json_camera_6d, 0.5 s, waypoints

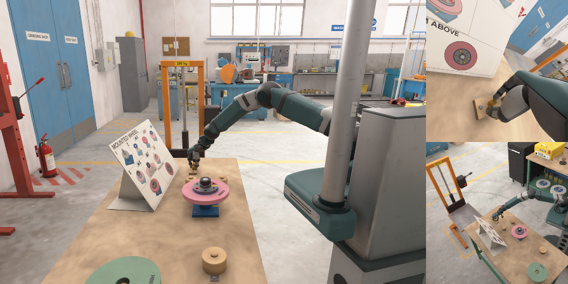R -99 125 1366, -4 96 28, -66 -24 72, 10, tips 15 29 124, 15 64 125, 6 43 75. Base. Camera 572, 0 -95 -31
{"arm": {"position": [-0.099, 0.125, 1.366], "rotation": [-0.753, 0.153, -0.640, -0.657, -0.237, 0.716], "gripper": 0.010, "thumb": [0.015, 0.029, 0.124], "index": [0.015, 0.064, 0.125], "middle": [0.006, 0.043, 0.075]}, "base": [0.000, 0.000, 0.000]}

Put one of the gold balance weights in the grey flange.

{"arm": {"position": [-0.100, 0.126, 1.365], "rotation": [-0.761, 0.150, -0.631, -0.647, -0.240, 0.724], "gripper": 0.000, "thumb": [0.015, 0.036, 0.124], "index": [0.016, 0.056, 0.125], "middle": [0.006, 0.043, 0.075]}, "base": [0.000, 0.000, 0.000]}
